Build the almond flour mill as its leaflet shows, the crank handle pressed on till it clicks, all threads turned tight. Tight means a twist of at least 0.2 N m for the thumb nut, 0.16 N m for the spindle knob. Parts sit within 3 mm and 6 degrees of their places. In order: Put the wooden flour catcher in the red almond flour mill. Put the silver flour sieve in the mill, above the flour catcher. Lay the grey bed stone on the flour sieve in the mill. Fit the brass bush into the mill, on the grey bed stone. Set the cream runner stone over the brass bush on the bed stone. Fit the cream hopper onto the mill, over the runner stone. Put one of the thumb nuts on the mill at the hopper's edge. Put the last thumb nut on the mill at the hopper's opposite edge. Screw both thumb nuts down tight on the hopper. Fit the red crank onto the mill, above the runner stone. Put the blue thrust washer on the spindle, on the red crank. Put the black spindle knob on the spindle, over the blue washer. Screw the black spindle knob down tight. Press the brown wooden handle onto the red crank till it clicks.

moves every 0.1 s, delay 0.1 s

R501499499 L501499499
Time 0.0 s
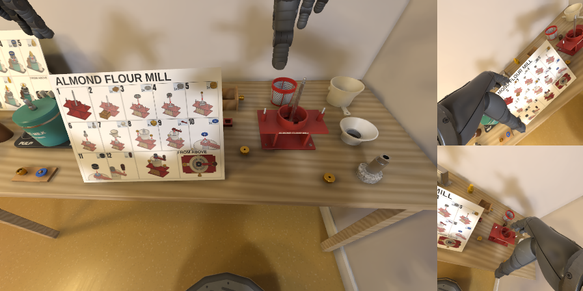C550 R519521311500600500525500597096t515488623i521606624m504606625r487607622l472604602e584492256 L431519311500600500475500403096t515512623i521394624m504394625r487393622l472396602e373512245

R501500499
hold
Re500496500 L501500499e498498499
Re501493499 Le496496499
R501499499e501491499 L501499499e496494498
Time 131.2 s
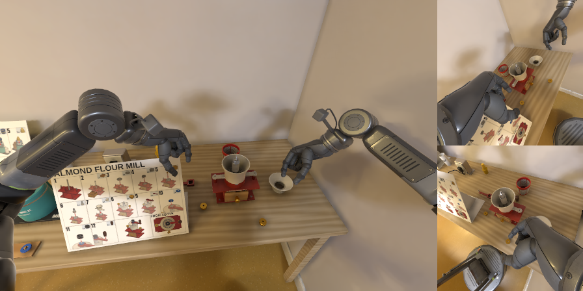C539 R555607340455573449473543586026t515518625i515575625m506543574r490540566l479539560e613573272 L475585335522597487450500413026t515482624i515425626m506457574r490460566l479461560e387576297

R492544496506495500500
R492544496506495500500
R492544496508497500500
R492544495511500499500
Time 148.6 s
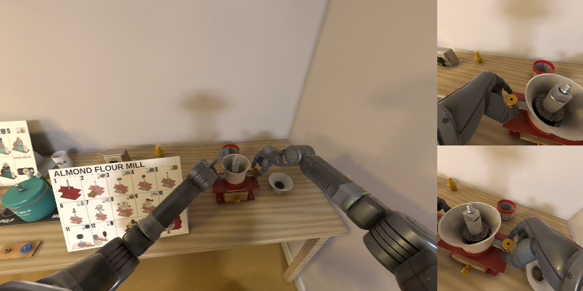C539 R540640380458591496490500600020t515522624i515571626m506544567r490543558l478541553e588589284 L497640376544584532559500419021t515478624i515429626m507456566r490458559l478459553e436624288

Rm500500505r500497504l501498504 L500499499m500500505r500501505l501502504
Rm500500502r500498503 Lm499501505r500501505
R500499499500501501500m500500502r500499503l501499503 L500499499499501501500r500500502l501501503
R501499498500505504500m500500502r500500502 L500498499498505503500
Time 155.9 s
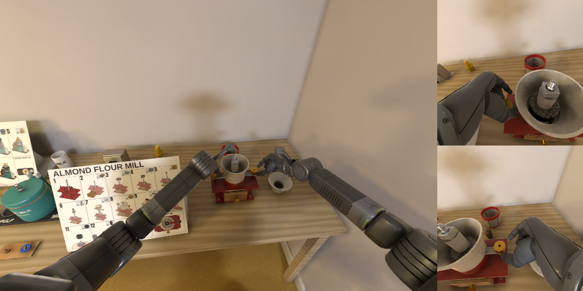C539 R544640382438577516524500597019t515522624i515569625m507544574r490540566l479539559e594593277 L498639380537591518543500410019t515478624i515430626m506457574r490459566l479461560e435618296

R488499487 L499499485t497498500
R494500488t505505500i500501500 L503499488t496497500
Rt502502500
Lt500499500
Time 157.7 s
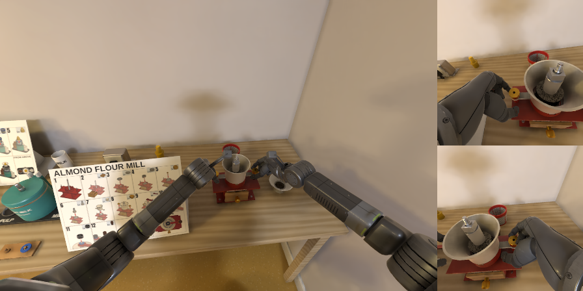C539 R538639376438577516524500597024t515523624i516578626m506544574r490540566l479539559e598595274 L497639371537591518544500410023t515478625i514423626m506456574r490459566l479461560e433621291

R522500509i499488499 L511499517i502510499e509492513
R513499520i500488498 L496498522i501510499
R497498522i500497499 L482498516i500502500
R485499515i500502500 L479499504500500499500i500498500
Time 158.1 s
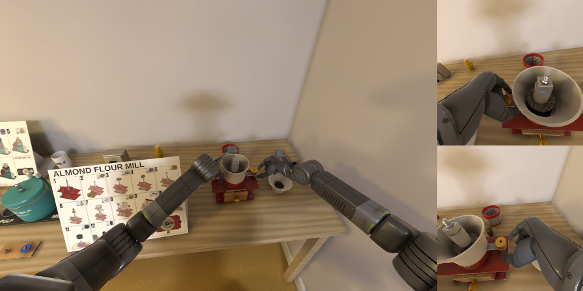C539 R544640380438577516524500597019t515522624i515569625m507544574r490540566l479539559e597593276 L500640378537591518543500410019t515478625i516431625m506457574r490459566l479461560e435618296

R479498507 L480499493
R477499500t504504500 L482499488t497498499
R480500488t507508500 L492499481t495495499i499499500
R488500477t506509499i500501500 L505499476t496494499
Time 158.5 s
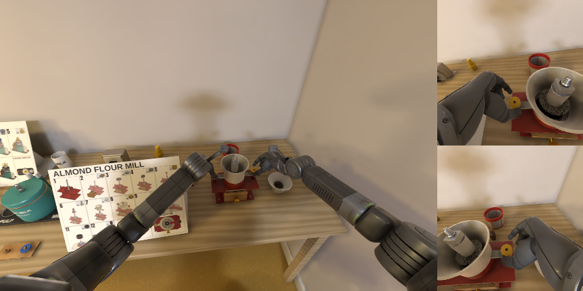C539 R538640384438577515524500597026t512516625i515570625m507544574r490540566l479539559e591592280 L493640377538591518543500410024t517482625i516429625m506456574r490459566l479461560e430619294

R502499477t502503500 L517499482t499498500
R515499484t499500500 L521498494t501500500
R521499492 L521498506
R525500497i500493499e513493495 L521499511i502506500
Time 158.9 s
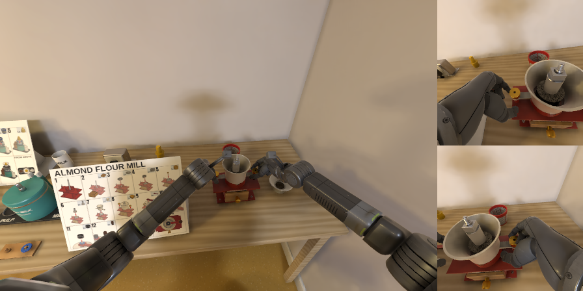C539 R537640376438577516524499597023t516523624i516578626m506544574r490540566l479539559e597595275 L497640371538591519544500410022t514477624i514424625m506456574r490459566l479461560e433621291

R521499509t499499500i499489499 L510499517i502509500
R513498521i500489499 L495498522i501508500e499490513
R497498522i500497500 L482498516i500502500
R485499514i500501500 L478499503i499499500
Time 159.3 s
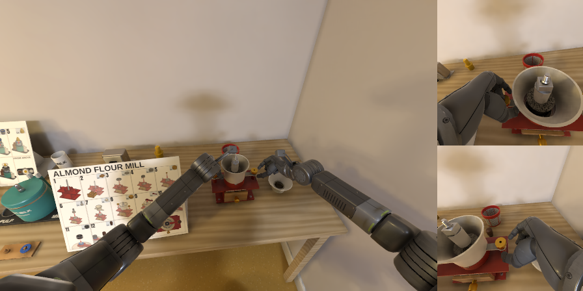C539 R544640381438577516524500597019t515522624i515569625m507544574r490540566l479539559e595591278 L499639379538591518543500410019t515477624i516430626m506457574r490459566l479461560e434618296

R479499506 L479499492
R476499500t505504500i500502500 L481499488
R479500488t507508500 L492499481t496495499
R487500478t506509499 L505500476t497494499
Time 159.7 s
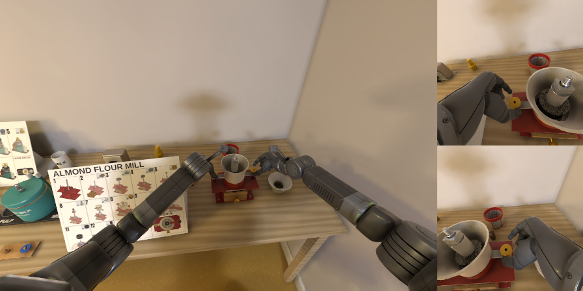C539 R539640384438577515524500597027t511516625i515571625m507544574r490540566l479539559e591592280 L493639377538591518543500410024t517482625i515429626m506456574r490459566l479461560e430619294

R502500477t501503500 L517499483t499498500
R514498484t499500500 L521499495t501500500
R521499491 L522498505
R525500497t499499500i499493499e512493495 L520499510i502506499
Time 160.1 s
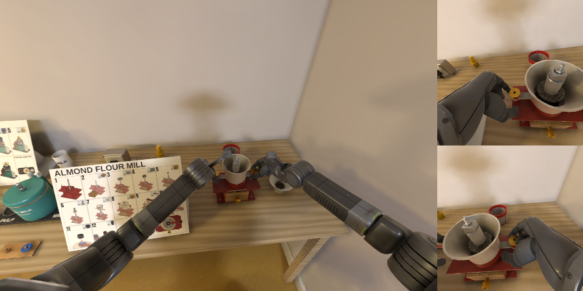C539 R537640376438577516524499597022t516523624i516577626m506544574r490540566l479539559e598594275 L497640371538591519544500410022t514477624i513424626m506456574r490459566l479461560e433621291

R522500509i499489499 L509498517i502509499
R513498521i500489499 L495498522i502509499
R497498522i500497500 L483498516i500502500
R485498515i500501500 L479499503i500499500
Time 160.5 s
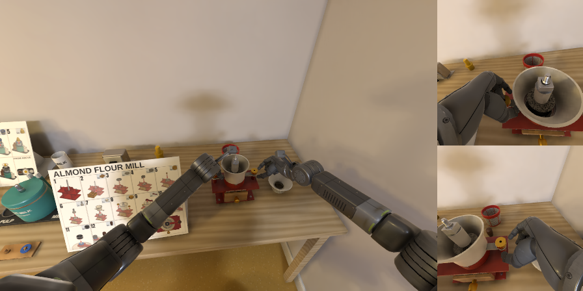C539 R544640380438577516524500597020t515523624i515570625m507544574r490540566l479539559e597592276 L500640378538591518543500410019t515477624i516430625m506457574r490459566l479461560e436619295

R479499506 L480499493i499498500e481501494
R476499500 L481499488t496498500
R479500489t506508500 L491499481t495495499
R487500478t505509500 L504500476
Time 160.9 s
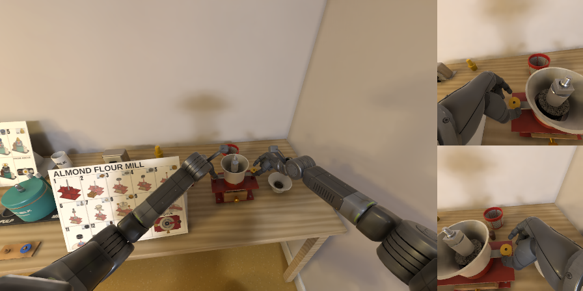C539 R539640384438577515524500597027t512516624i515571625m507544574r490540566l479539559e592591280 L493640378538591518543500410024t517482625i515429625m506456574r490459566l479461560e430619294

R502500476t502503500 L517500482t500498500
R514499483t499500500e518499488 L521499494t501500500
R521499492t499498500 L521498505
R525500497 L521498511i501506500
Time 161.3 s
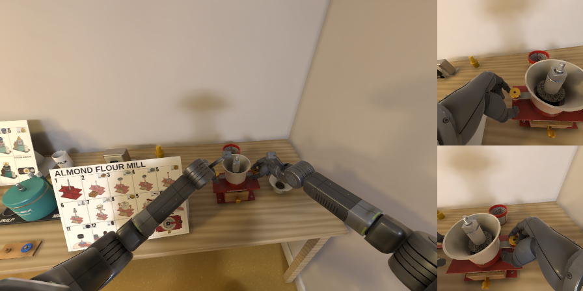C539 R538640376438577516524499597023t516523624i516579626m506544574r490540566l479539559e600592274 L498640372538591519544500410023t515477624i514422625m506456574r490459566l479461560e434621292

R522500509i500489499 L510498517i502509500
R513498521i500489499 L495498522i501509500
R497497522i500497500 L482499516i500502500
R485499514i500501500 L479500503i500499500
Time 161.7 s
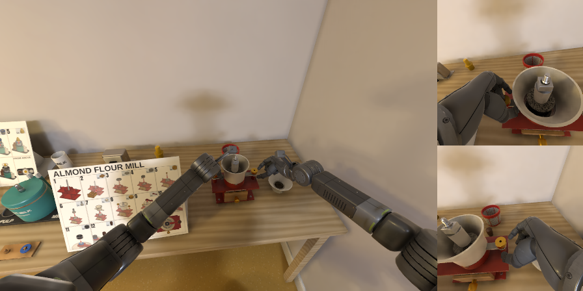C539 R544640380438577516524500597020t515522624i515570625m506544574r490540566l479539559e597591277 L500640378538591518543500410019t515477624i515430626m506457574r490459566l479461560e436619295

R479499506 L480499492e481501494
R477498501t503504500 L481499488t497498500
R480499489t505508500 L491499481t496495500
R488499478t504509499 L505500476t496494500
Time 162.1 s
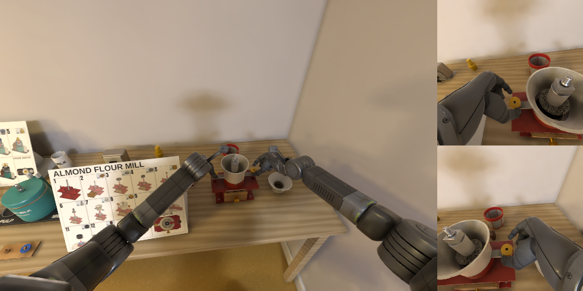C539 R537640383438577516524500597024t514519625i515571625m506544574r490540566l479539559e592591280 L492640377538591518543500410023t516480625i516429626m506456574r490459566l479461560e429619292

R502500476t501503500e520503485 L517499482t499498500
R515499483t499500500e518499488 L521498494
R521499492t499498500e514496492 L522498506t501501500
R525500497i499493499e511495494 L521499511i501506499
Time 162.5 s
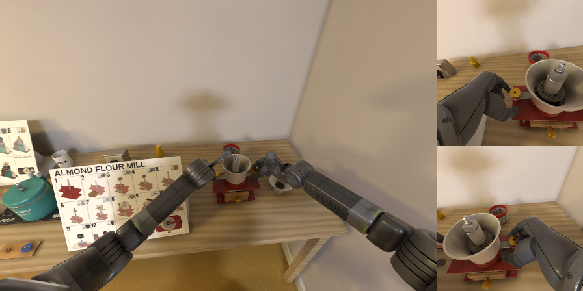C539 R537640376438577516524499597022t516524624i516577626m506544574r490540566l479539559e599592276 L497640371538591519544500410022t514477625i514424626m506456574r490459566l479461560e432621291

R522500509i499489499e500493504 L510498517i501509499
R513499521i500489499 L495498522i501508499
R496498522i500497500 L482498516i500501500
R486498513i500501500 L480500503
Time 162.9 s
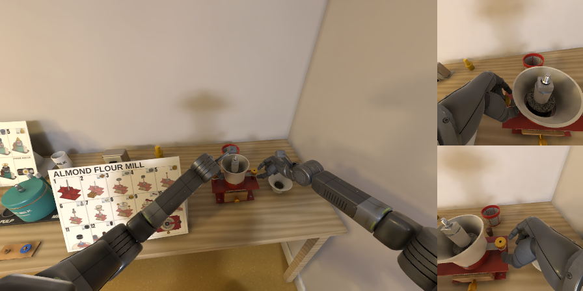C539 R544640380438577516524500597020t515522624i515570625m506544574r490540566l479539559e597590277 L500640378538591518543500410019t515477625i515430625m506457574r490459566l479461560e435619295

R486499497 L490499490
R489499487t504504500 L499499484
R493500488t505505500i500501500 L503499488
Rt502502500
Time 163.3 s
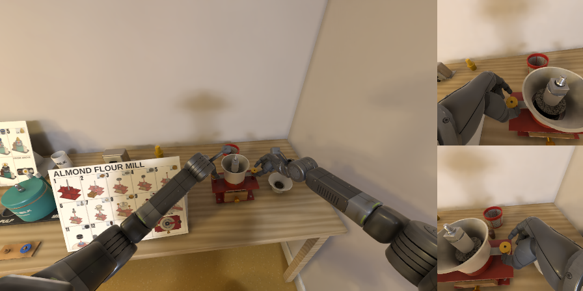C539 R540640380438577516524500597021t515521624i515571625m506544574r490540566l479539559e597590278 L497640376538591518543500410021t515479625i515429625m506457574r490459566l479461560e433620293

Rt500501500
Rt499500500 L500499499
hold
R495499496 L498498493
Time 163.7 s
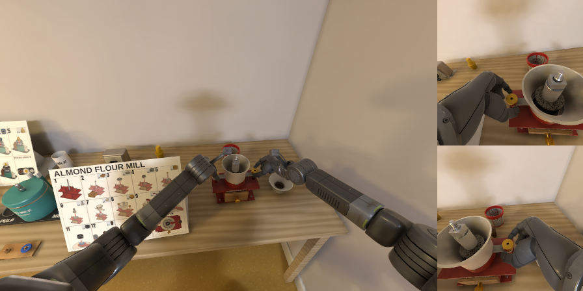C539 R540640380438577516525500597020t516523624i515571625m506544574r490540566l479539559e597590277 L497640375538591518543500410020t515478625i515429625m506457574r490459566l479461560e433620293

R487499491 L494499484
R488499488500500501500 L497499483
R501499489 L507499491
R515499491e513496493 L517499502e512498508
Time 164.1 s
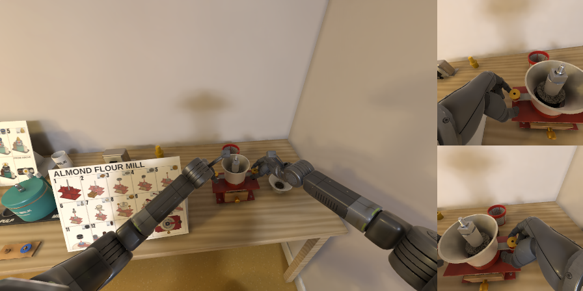C539 R537640377437576516525500597023t515523624i515576626m506544574r490540566l479539559e598592275 L496640371538591518544500410023t515478625i515424626m506456574r490459566l479461560e432621290

R522500493i500493499 L522499507i501507500
R523500502i500489499 L517499513i501509500
R518500516i500487499 L503498521i501511499
R505498523 L488498521
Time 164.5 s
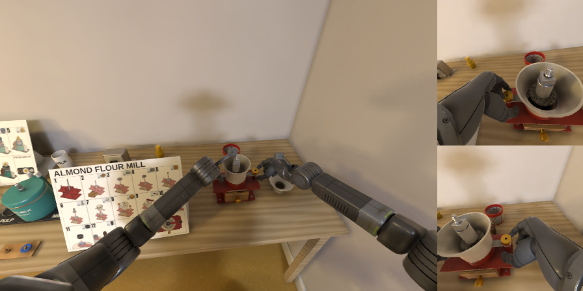C539 R544641377437576516525500597021t515522624i515572625m506544574r490540566l479539559e600590275 L502640375538591518543500410020t515478625i515428626m506457574r490459566l479461560e436619294

R491498519i499500500 L480498510i500500499
R481499509i500503500 L479499497i500497500
R478498504 L480499490
R478499495t505506500 L486499484
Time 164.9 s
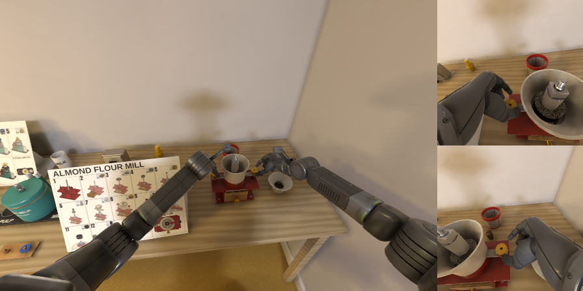C539 R542640383437576515524500597025t511517624i515570625m507544574r490540566l479539559e594589280 L496640379538591518543500410023t518481625i515430625m506456574r490459566l479461560e433619294

R483500482t506509500 L498499477t496494499
R495500476e519503486 L512499478t499497499e502505493
R509499480t500501500 L520499489t500499500e510502501
R518498489t499499500 L521498502t501501500e515498507
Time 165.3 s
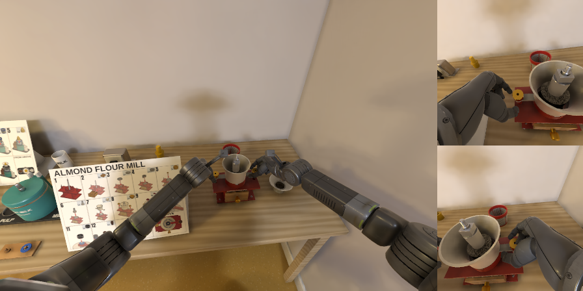C539 R536641378438576516524500597019t516524624i515571625m507544574r490540566l479539559e597591277 L495640371538591518543500410020t514477624i515429625m506456574r490459566l479461560e431621290

R523500493t499498500 L522499508i501504500
R523499502i499490499 L516499513i501508500
R518499516i499488499 L502498520i501509499
R505497523 L488498520
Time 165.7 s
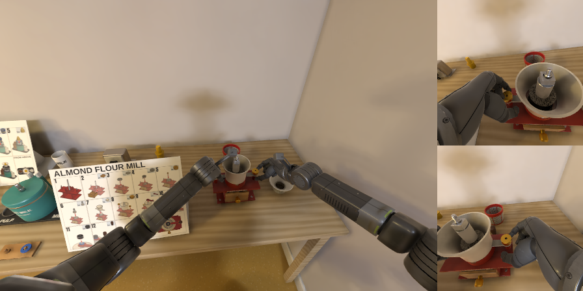C539 R544641377437576516525500597021t515522624i515572625m506544574r490540566l479539559e600589276 L502640375538591518543500410021t515478624i515428626m506457574r490459566l479461560e436619294

R490499519i500499500 L480499510i500501500
R481499510i500502500 L479500497i500499500
R478498504 L480499490i500499500
R478499495t505507500 L486499484t496496499
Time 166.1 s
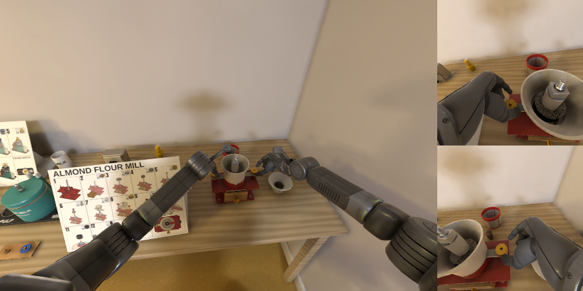C539 R542640383437576515524500597026t511516624i515570625m507544574r490540566l479539559e595588280 L496640379538591518543500410024t518482625i515429625m506457574r490459566l479461560e433619294

R483500482t505510500 L498499477t496494499
R495500475e519503486 L512500478
R509499479t500501500e520500487 L520499489t500499500
R518499488t499498500e516497491 L521498501t501501500
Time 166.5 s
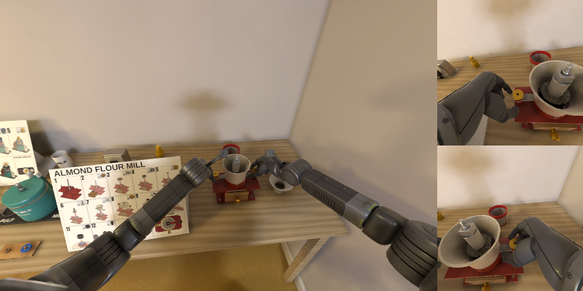C539 R536641378438577516525500597019t516524624i515571625m507544574r490540566l479539559e597590278 L495640371538591518543500410019t514477624i515429625m506456574r490459566l479461560e431621290

R523500494 L522498507e516496511
R524500502i500490499 L516499513i501507500e512493512
R518499515i500488499 L503498521i501510500
R505498523 L488498520i500505500
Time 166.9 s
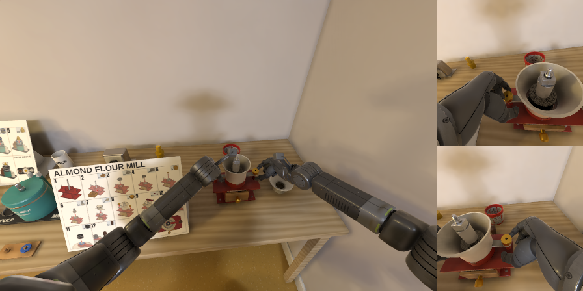C539 R543641376437576516524500597022t515522624i515575626m506544574r490540566l479539559e602588275 L502640374538591518543500410022t515478624i515426625m506457574r490459566l479461560e436620293

R491498519i500499500 L480498510i500501500
R482499510i500502500 L479500497i500499500
R478498504 L480499490
R478499495t505506500 L486499484t496496500
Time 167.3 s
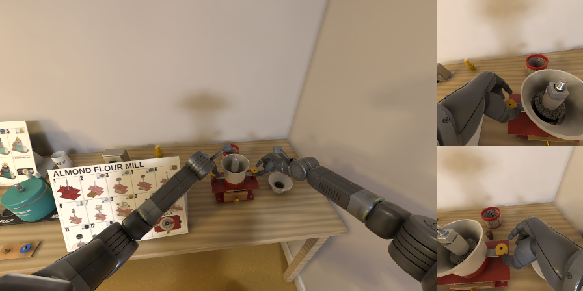C539 R542640383437576515524500597025t511517624i515570625m506544574r490540566l479539559e595587280 L496640379538591518543500410024t518482625i515429626m506457574r490459566l479461560e433618294

R482500482t506509499 L498500477t496494500
R495500476 L512500478
R509499480t500501500 L520499489t500499500
R519498489t499499500e516495491 L521498502t501501500
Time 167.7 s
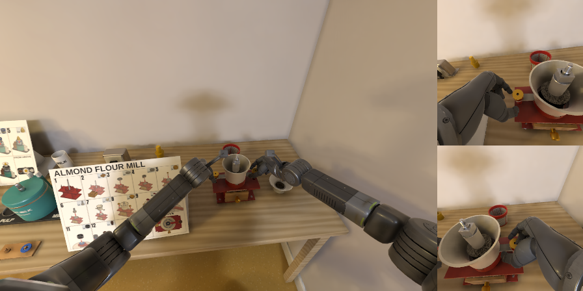C539 R537641377437576516525500597020t516524624i515573625m506544574r490540566l479539559e599589277 L496640371538591518544500410020t514477625i515427626m506456574r490459566l479461560e432621290

R523500493 L522498508
R524500502t499499500i499490499 L516499513i501508499e512493512
R518499515i499488499 L503498520i501509499
R505497523 L487498520
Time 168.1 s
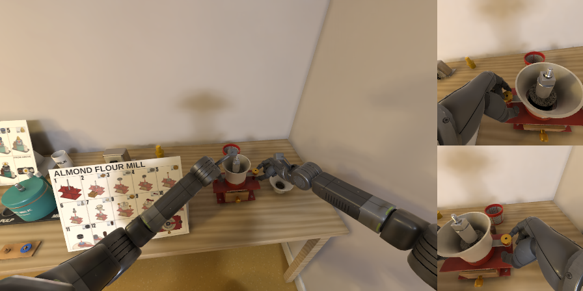C539 R544641377437576516525500597021t515522624i515572625m506544574r490540566l479539559e601586277 L502640375538591518543500410020t515478625i515428625m506457574r490459566l479461560e436619294

R490498519i501500500 L480499510i500501500
R481499510i500502500 L479499497i500499500
R478498504i500502500 L480499490
R482500497t506506500 L486499484t496496499
